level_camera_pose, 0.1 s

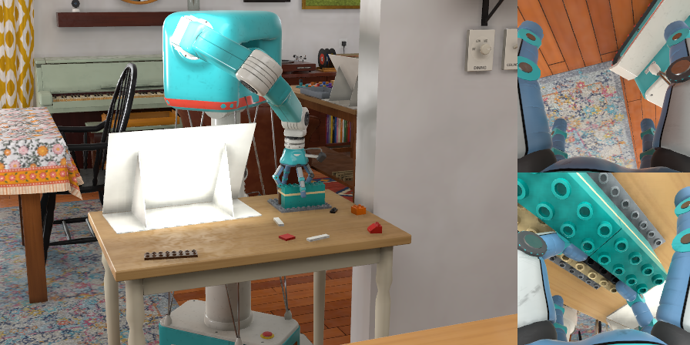R 103 543 2083, -2 100 -1, -95 -2 -32, 39, tips 0 -26 111, 80 0 120, 0 26 109, -80 0 120. L -78 863 2734, 5 100 -6, 78 -8 -62, 126, tips 0 73 123, 73 0 123, 0 -73 123, -73 0 123. Base. Camera 1339, 0 23 97, 100 0 0
R526636771498600499405498468039t500500500i500500500m500500500r500500500 L480716934505600494578492438126t500500500i500500500m500500500r500500500 B500500500

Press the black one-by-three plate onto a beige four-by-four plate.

R525636771498600499405498468024t500504499m500493499 L481716934505600494578493438126
